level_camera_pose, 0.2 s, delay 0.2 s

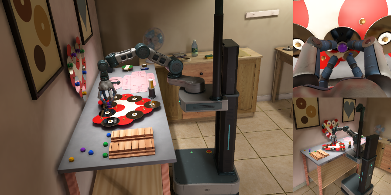R -344 733 1628, 0 100 0, -81 0 -59, 41, tips 0 -30 157, 30 0 157, 0 30 158, -31 0 157. Base. Camera 793, -4 41 91, 100 9 0
R414683657500600500419500441041t500500500i500500500m500500500r500500500 B500500500

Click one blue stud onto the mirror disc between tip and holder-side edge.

R422662657500600500419500441042m500501500r500500499
